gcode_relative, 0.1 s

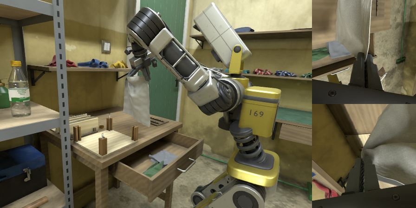R 603 39 1113, 59 25 -77, -81 17 -56, 4. L 424 102 1115, 3 -50 -87, -30 -83 47, 2. Base. Camera -130 791 1182, 57 -79 -22, -80 -59 6

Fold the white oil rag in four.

T1 G91 G1 X2.1 Y4.3 Z-1.1 A0.6 B0.0 C-0.5 S6.7
T2 G91 G1 X-0.9 Y-2.0 Z-0.7 A-0.1 B1.1 C1.7 S0.0
